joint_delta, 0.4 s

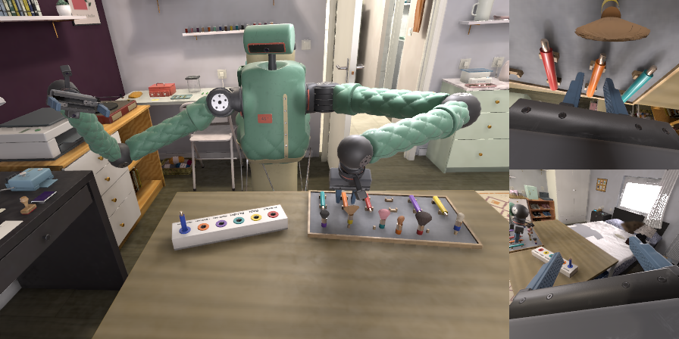R joints 18 64 25 112 111 -57 137, 665 -549 351, 74 67 -7, 64 -67 37, 110. L joints 96 45 -94 107 -70 101 54, 679 187 33, -36 6 -93, -16 -99 0, 33. Torso joints 451. Base. Camera 1467 -62 555, -89 -3 -46, -1 100 -5

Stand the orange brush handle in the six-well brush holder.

L497499499499497498499467 B500500500
